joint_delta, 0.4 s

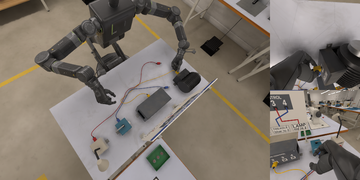R joints 57 81 -31 114 70 -59 78, 538 -363 193, 33 52 -79, 85 -53 1, 12, tips 15 28 125, 15 66 126, 7 44 74, -10 40 66, -22 39 60. L joints 73 58 -73 89 107 -40 142, 628 213 50, 60 -80 -3, 5 0 100, 1, tips 14 -36 124, 16 -59 125, 7 -45 64, -10 -43 56, -22 -41 51. Torso joints 172. Base. Camera 752 -458 928, -23 29 -93, 64 77 9

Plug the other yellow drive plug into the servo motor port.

R500499500499500500499501t500500500i500500500m500500499r500500500l500500500 L505491503486505493503499t507467484i507535481m500500499r500500500l500500500 B500500500
